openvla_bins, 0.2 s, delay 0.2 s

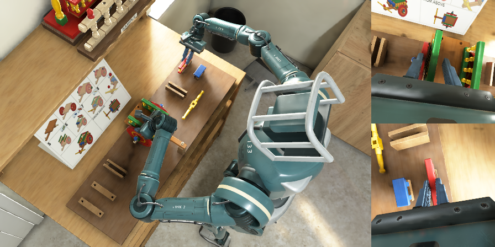R 1 -298 1732, -33 73 60, -84 -52 17, 13. L -178 7 1488, -53 2 85, 55 -75 36, 42. Base. Camera 1547, 7 -40 -92

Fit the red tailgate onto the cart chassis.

111 131 99 128 128 128 0 137 125 106 125 137 149 98 128 128 128
